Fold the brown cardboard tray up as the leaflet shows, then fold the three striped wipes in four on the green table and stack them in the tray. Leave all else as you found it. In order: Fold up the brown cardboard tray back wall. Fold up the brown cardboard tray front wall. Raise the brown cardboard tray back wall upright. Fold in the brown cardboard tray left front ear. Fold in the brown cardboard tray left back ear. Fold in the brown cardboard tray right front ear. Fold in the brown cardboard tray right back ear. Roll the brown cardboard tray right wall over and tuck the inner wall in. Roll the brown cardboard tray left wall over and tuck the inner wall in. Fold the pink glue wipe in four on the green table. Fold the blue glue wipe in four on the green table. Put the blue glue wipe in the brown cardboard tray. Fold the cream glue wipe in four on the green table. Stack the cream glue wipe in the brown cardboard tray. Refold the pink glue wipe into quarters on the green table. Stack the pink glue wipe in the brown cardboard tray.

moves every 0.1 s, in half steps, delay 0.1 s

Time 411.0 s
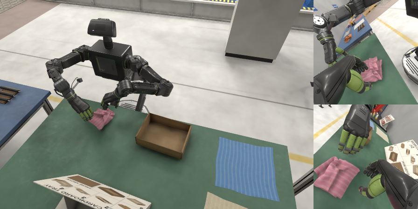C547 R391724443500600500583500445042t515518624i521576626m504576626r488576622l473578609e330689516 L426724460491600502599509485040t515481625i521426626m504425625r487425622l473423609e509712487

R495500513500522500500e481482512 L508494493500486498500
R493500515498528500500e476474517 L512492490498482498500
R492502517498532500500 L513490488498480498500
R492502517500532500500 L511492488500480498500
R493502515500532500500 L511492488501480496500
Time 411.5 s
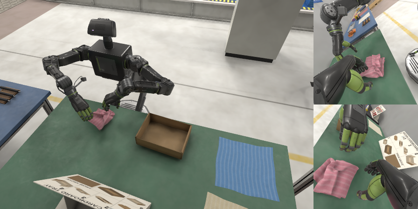C547 R390725445500600499570500428066t515506624i521587626m504587626r488587622l473587609e324684520 L429722457493600501600507499040t515481625i521426626m504425625r487425622l473423609e511711489

R495502515500532500500 L511492488501480496500
R492502517498532500500 L511492488499480496500
R492502517498532500500 L511492488498480498500
R492502517500532500500e505466513 L511492488500480498500
R495500515500532500500 L511492488501482496500
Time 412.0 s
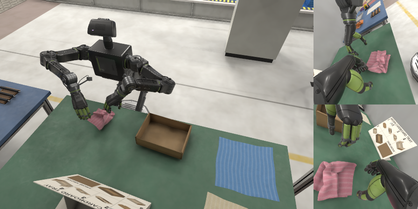C547 R388726449500600499545499411066t515506624i521587626m504587626r488587622l473587609e322677524 L432721453496600500598504518040t515481625i521426626m504425625r487425622l473423609e513710490

R495500515498534500500 L513492488501480496500
R495502515498534500500 L511492488499480496500
R494504517500532500500 L511492488498480498500
R498506518500532500500 L509492488500480498500
R502506519500532500500 L507494487500480498500
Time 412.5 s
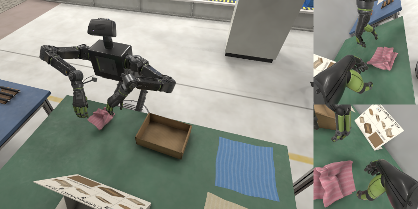C547 R387727453500600499515499401066t515506624i521587626m504587626r488587622l473587609e324670527 L435719449499600500593501536040t515481625i521426626m504425625r487425622l473423609e514708491

R504510521500532500500 L505494485498480498500
R506512522500532500500e531478500 L501494484498482498500
R508510522500532502500 L498496483500480498500
R508510522500532502500 L498498483500480500500
R506512522500532500500 L498498483500480500500
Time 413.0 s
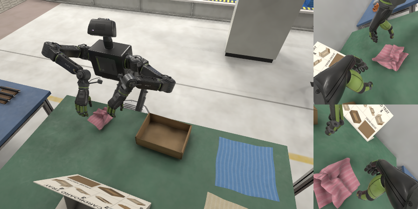C547 R389730458499600499485499401066t515506624i521587626m504587626r488587622l473587609e331664527 L437719444500600500585500553040t515481625i521426626m504425625r487425622l473423609e513707490

R506512522500532500500 L496496483498480500500
R508512522500532500500 L494496482498480500500
R508512522500532500500 L496498483500480500500
R506514520500530500500 L496498483500480500500
R505522515500522500500e514522481 L496498483498480500500
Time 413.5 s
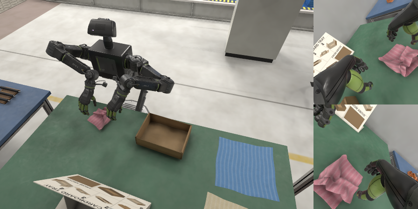C547 R391734463499600499456499410066t515506624i521587626m504587626r488587622l473587609e340662526 L436719439500600501573500568040t515481625i521426626m504425625r487425622l473423609e511707488

R502530511500512500500e498540473 L495496485498480500500
R501538506e491546474 L496496483500480500500
R499542504e491548476 L496498483500482500500
R500536502500500500500e492542480 L497498487500484500500
R500524502e495530487 L497496493500488500500
